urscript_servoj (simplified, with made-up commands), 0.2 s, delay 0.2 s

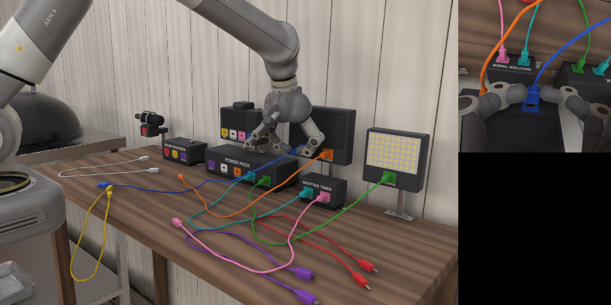R joints 20 29 -11 92 11 53 -154, 665 -257 148, 34 5 -94, -11 99 1, 15, tips 0 -21 158, 30 126 156, 0 17 160, -30 121 160. Torso joints 718. Base. Camera -116 -783 392, 70 67 -25, 69 -72 0
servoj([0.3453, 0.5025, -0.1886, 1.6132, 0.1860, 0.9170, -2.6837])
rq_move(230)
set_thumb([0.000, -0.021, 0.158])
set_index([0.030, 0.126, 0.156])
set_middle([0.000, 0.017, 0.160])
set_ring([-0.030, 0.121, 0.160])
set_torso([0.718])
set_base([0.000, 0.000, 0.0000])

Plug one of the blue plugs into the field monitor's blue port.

servoj([0.3420, 0.5303, -0.1844, 1.5686, 0.1773, 0.9322, -2.6795])
rq_move(255)
set_thumb([0.000, -0.008, 0.151])
set_index([0.030, 0.127, 0.155])
set_middle([0.000, -0.004, 0.149])
set_ring([-0.030, 0.126, 0.155])
set_base([0.000, 0.000, -0.0001])
